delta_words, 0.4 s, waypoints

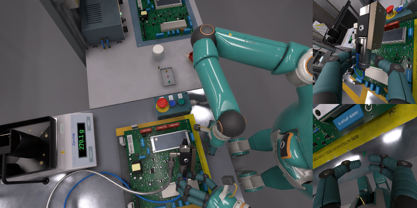R 189 734 130, 0 100 0, 22 0 98, 15, tips 0 -17 130, 12 15 131, -12 16 130. L 67 597 -5, -74 45 50, 66 65 38, 22, tips 0 20 145, 12 -19 146, -12 -19 146. Camera 737, -2 93 35, 100 3 0

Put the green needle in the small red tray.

R left 3 down 25 near 2t500500499i500500500m500500500 L right 1 up 1 tipaway 0 close 15t500473488i500521492m500524489
